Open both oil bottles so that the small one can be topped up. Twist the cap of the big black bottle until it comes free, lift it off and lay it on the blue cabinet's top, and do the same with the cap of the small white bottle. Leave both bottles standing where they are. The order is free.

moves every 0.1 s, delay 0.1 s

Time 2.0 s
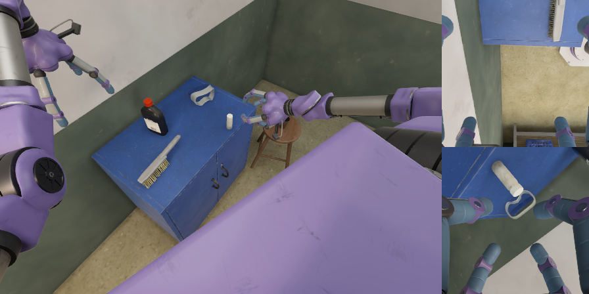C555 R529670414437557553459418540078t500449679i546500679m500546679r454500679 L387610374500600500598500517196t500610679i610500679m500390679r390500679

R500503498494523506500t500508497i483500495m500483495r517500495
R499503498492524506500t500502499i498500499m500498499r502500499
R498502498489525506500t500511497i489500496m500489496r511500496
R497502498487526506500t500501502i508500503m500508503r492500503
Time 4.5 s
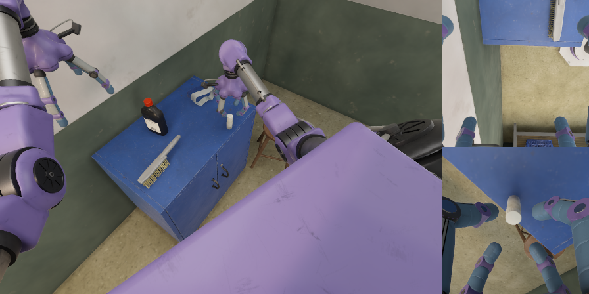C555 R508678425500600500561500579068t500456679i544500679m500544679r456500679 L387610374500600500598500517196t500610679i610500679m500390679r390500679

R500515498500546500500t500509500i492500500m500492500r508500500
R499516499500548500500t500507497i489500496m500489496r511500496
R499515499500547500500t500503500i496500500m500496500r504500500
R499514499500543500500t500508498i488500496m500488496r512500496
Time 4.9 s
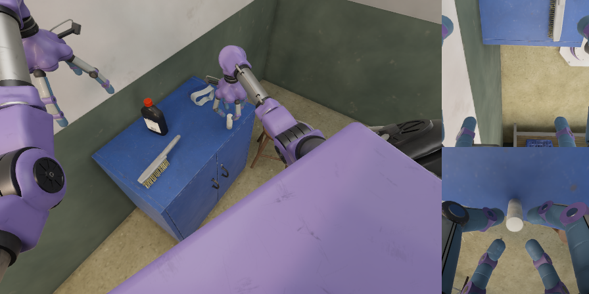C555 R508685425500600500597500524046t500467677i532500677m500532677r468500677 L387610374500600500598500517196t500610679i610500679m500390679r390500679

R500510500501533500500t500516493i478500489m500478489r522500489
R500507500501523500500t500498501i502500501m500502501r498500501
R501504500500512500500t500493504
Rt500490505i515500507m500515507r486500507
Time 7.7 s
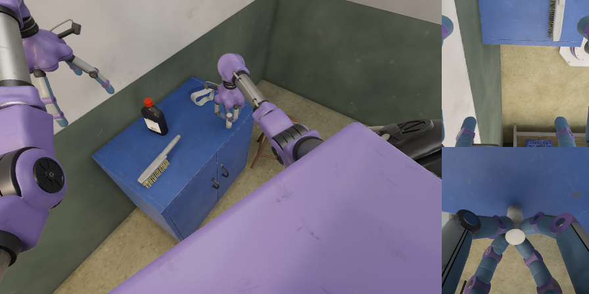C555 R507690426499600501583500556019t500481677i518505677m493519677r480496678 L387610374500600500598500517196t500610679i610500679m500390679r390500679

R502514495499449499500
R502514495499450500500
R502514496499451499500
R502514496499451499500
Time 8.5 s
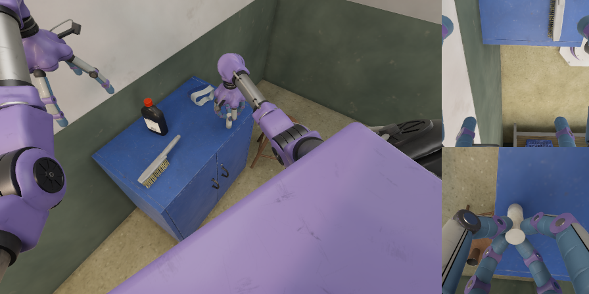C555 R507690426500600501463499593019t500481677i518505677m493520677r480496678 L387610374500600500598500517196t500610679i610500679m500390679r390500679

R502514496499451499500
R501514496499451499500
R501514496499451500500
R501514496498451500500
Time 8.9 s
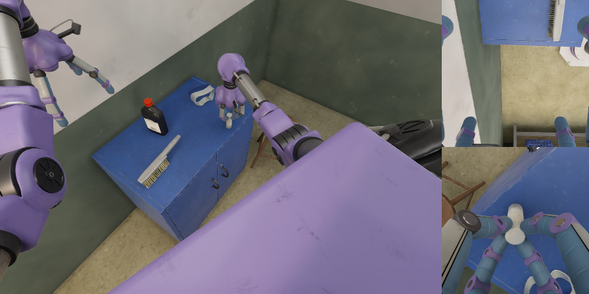C555 R507690426500600501407500538019t500481677i518505677m493520677r480496678 L387610374500600500598500517196t500610679i610500679m500390679r390500679

R501514496498451500500
R501514496499451499500
R501514496499451500500
R501514496498451500500
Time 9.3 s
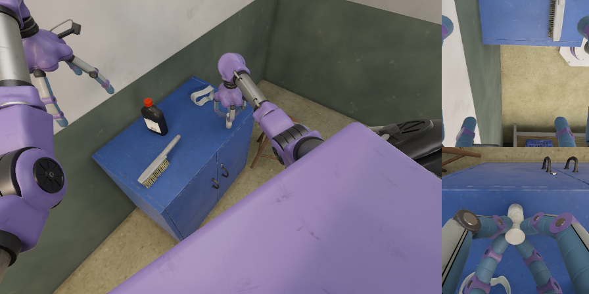C555 R507690426500600501403500477019t500481677i518504677m493519677r480496678 L387610374500600500598500517196t500610679i610500679m500390679r390500679

R501514496498451500500
R500514496499450499500
R500514496499450499500
R500514495498451499500
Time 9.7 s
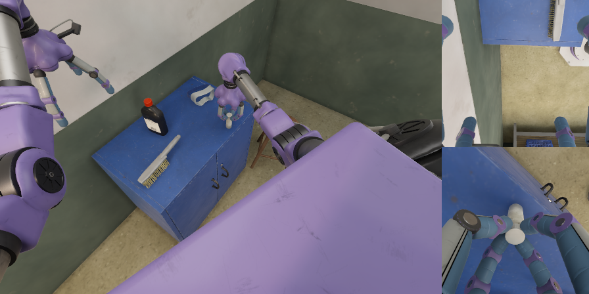C555 R507690426500600502450501414019t500481677i518504677m493519677r480496678 L387610374500600500598500517196t500610679i610500679m500390679r390500679

R501514495498451500500
R501514496498451500500
R502514496499451499500
R502514496499451499500
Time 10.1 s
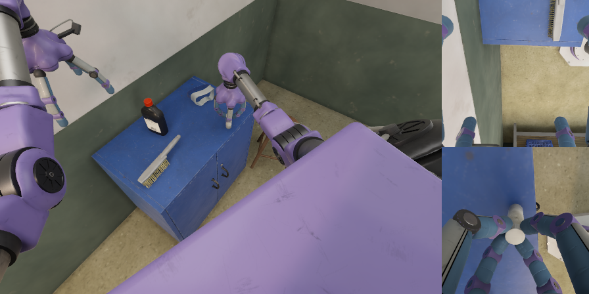C555 R507689426499600501509501400019t500481677i518504677m493519677r480496678 L387610374500600500598500517196t500610679i610500679m500390679r390500679

R502515496499451499500
R502513496498456499500
R501507497498473499500
R501501498499490499500
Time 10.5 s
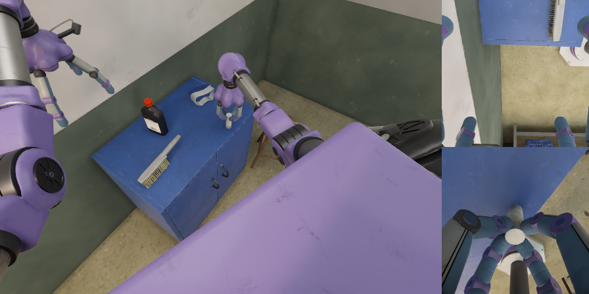C555 R507689426499600501574501432019t500481677i518504677m493519677r480496678 L387610374500600500598500517196t500610679i610500679m500390679r390500679

R501496499
R500491499
R500486500t500520488i472497482m506471482r531504480
R500484501t500516491i478497487m506477487r526503485
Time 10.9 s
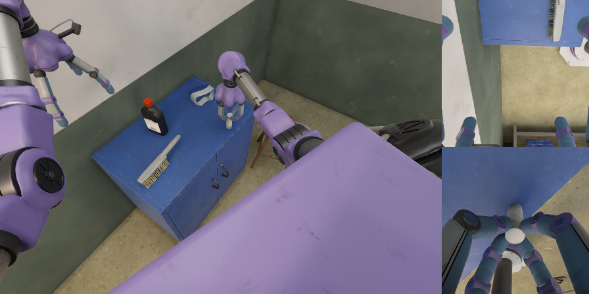C555 R507687425500600500576500435019t500481678i518504677m494519677r480496678 L387610374500600500598500517196t500610679i610500679m500390679r390500679

R500482501
R500483500
R500490500i477498486m504476486
R500497500
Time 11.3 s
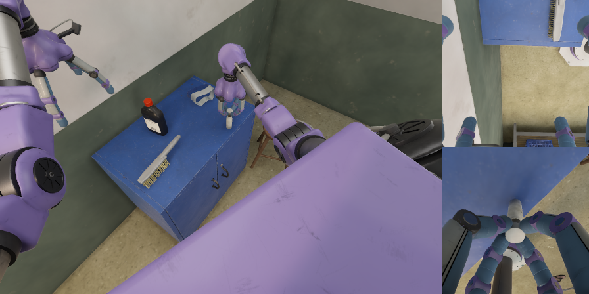C555 R507680425500600501576500435020t500480678i519503677m495520678r480497679 L387610374500600500598500517196t500610679i610500679m500390679r390500679

hold
hold
R492499500499512500500i477499486m503476486r526501484
R485497500499526500500
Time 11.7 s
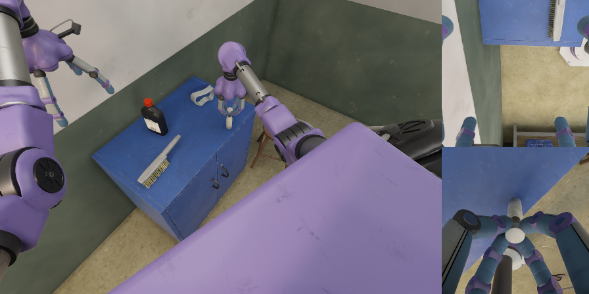C555 R507679425500600500575500434020t500480678i519503677m495520678r480497679 L387610374500600500598500517196t500610679i610500679m500390679r390500679

R481497500500538500500t500517490i475499485m503474485r528500483
R482499500500545500500t500520488i472499482m503471482r531501480
R483501501500548500500t500522487i469499480m504468479r534501477
R485502501500549499500t500523486i468499479m504467478r536502476
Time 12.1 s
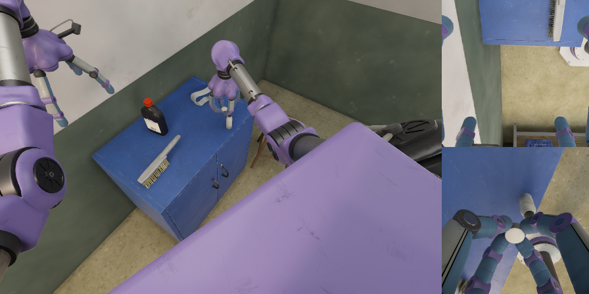C555 R500679425500600499535499406020t500481678i518504677m493520677r480496679 L387610374500600500598500517196t500610679i610500679m500390679r390500679

R486504500501549499500i469498479m505467478r536503475
R486505499501549500500i470496480m507467478
R486506499501550500500
R486507498500550500500
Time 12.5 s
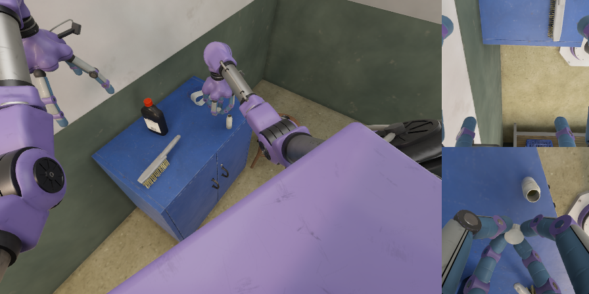C555 R493680426500600500456500410019t500481678i516507676m491519677r479493679 L387610374500600500598500517196t500610679i610500679m500390679r390500679

R486509498500549500500i472494481m509467478r536506475
R487511497500549500500
R488513497500550500500
R490515497500550500500i472493481r537507475
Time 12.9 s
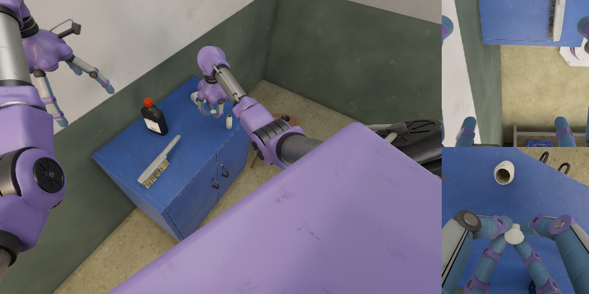C555 R488685425500600500407500462019t500481678i516506676m491520677r479494679 L387610374500600500598500517196t500610679i610500679m500390679r390500679

R492517497500550500500
R494520497500549500500
R497524498501547500500
R500527499501543500500
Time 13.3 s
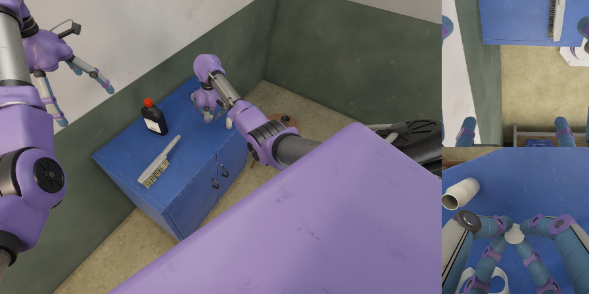C555 R485692423500600499406500533019t500481678i517506677m491520677r479494679 L387610374500600500598500517196t500610679i610500679m500390679r390500679

R500526499500530500500
R500522500500515500500
R500517500501506500500t499522486i471492481r537507474
R501513500501503500500
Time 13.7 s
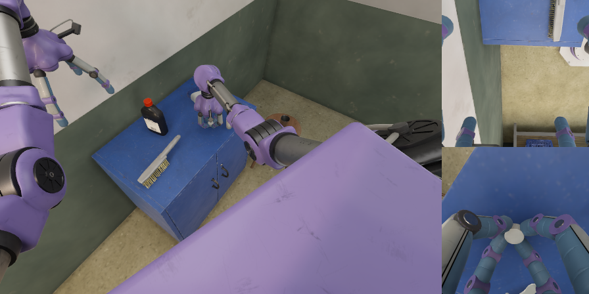C555 R484703423500600499425501566019t500481678i517506677m491520677r479494679 L387610374500600500598500517196t500610679i610500679m500390679r390500679

R500510500500502500500
R500507500500501500500
Rt499520488i472494482m508470481r534506477
Rt499517490i477494485m507475484r529506482
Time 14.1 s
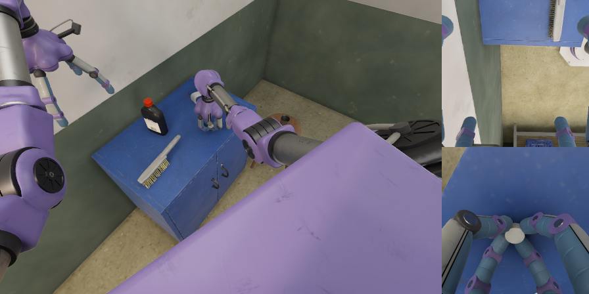C555 R485706423500600500427500568019t500481678i518504678m493520677r480496678 L387610374500600500598500517196t500610679i610500679m500390679r390500679

R500501500t499516491i478495486m506476486r527505483
Rt499516491
Rt499518489i473497483m503473483r530503481
Rt500509495i485499492m501485492r516501492
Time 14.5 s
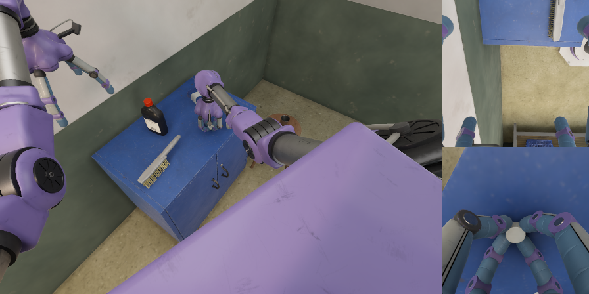C555 R485706423500600500426500568020t500480678i519502678m496520678r480498678 L387610374500600500598500517196t500610679i610500679m500390679r390500679

Rt500500499i499500500m500499500r500499500
R500500500t500498500i502500500m500502500r498500500
Rt500496500i504500500m500504500r496501500
Rt500490500i511499500m501510500r490501500
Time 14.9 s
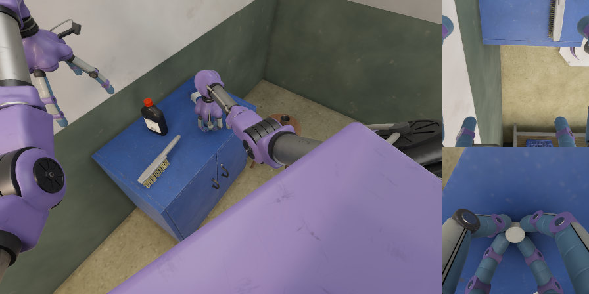C555 R484706423500600500426500568024t500478678i521502679m496522679r478497679 L387610374500600500598500517196t500610679i610500679m500390679r390500679

Rt500477500i526498500m503525500r475502500
R500498500t500475500i531498499m504524500r468502499
R500493500500499500500t500480500i527498499m503519501r471503498
R500487500500497500500t500493500i509499500m502507501r490501500
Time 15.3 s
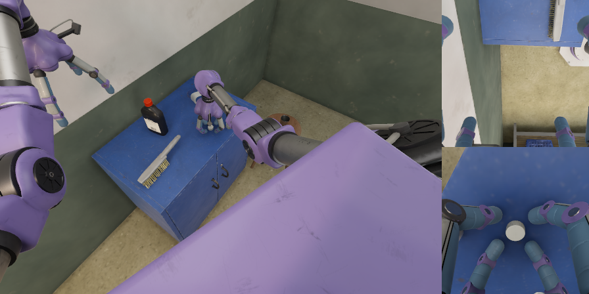C555 R485706423500600500426500568070t500454679i546501678m499544678r453499678 L387610374500600500598500517196t500610679i610500679m500390679r390500679

R500482500500495500500t500501500i498500501r502500501
R495477501501498501500r507500501
R484473502502506502500r506500501
R471469503502518503500i498500500
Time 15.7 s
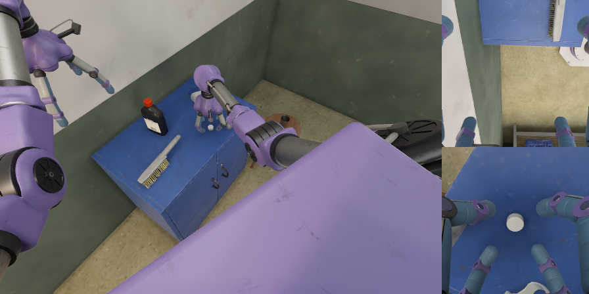C555 R483697424499600501425498566077t500452679i549500679m500548679r450500678 L387610374500600500598500517196t500610679i610500679m500390679r390500679

R461466502502529504500
R456462502501536503500
R455460501499539502500
R456458503499538503500
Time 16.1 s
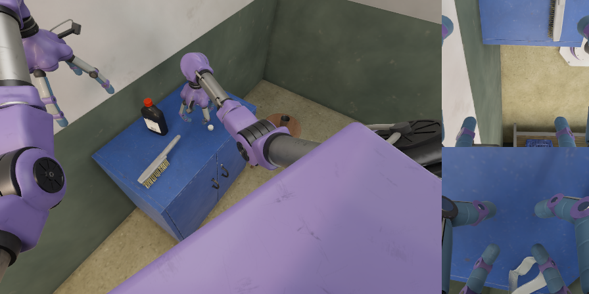C555 R466682425496600505460494591076t500452679i548500679m500548679r452500679 L387610374500600500598500517196t500610679i610500679m500390679r390500679

R457459503500536503500
R457460503500534503500
R454461501500531503500
R453465497500528504500
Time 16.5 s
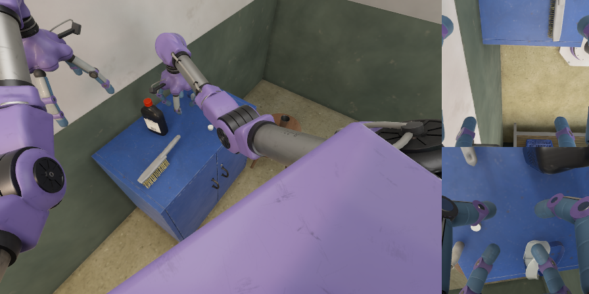C555 R448665426495600507511494599076t500452679i548500679m500548679r452500679 L387610374500600500598500517196t500610679i610500679m500390679r390500679

R452470492501525504500
R456477490501520503500
R463483489501514502500
R472490489501510502500
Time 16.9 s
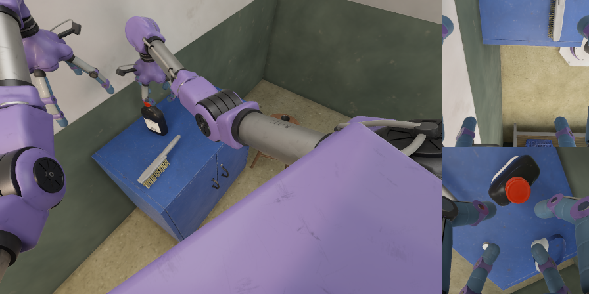C555 R429653423493599510543494590076t500452679i548500679m500548679r452500679 L387610374500600500598500517196t500610679i610500679m500390679r390500679

R478494490501507502500
R486497494501504501500
R493499497
hold
